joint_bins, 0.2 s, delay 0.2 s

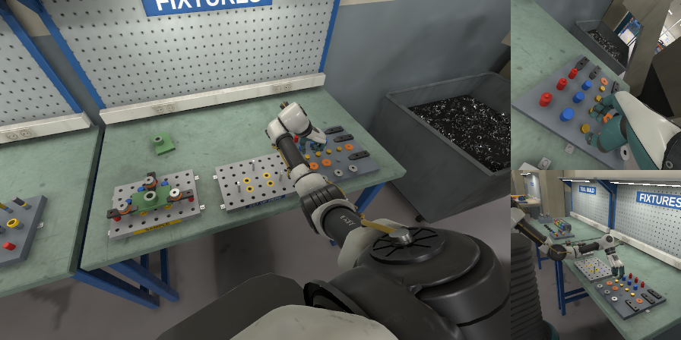R joints 32 23 62 -18 -94 86, 481 -531 929, 0 0 -100, -17 -98 0, 27, tips 15 25 125, 24 68 125, 6 68 126, -10 40 66, -21 39 60. Torso joints 437. Base. Head -30 50. Camera 60 -43 1535, 56 -32 -77, -50 -87 0

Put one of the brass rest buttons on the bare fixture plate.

127 127 122 127 134 131 40 128 133 128 128 124 128 128 123 128 128 128 128 128 128 128 128 128 128 128 128 128
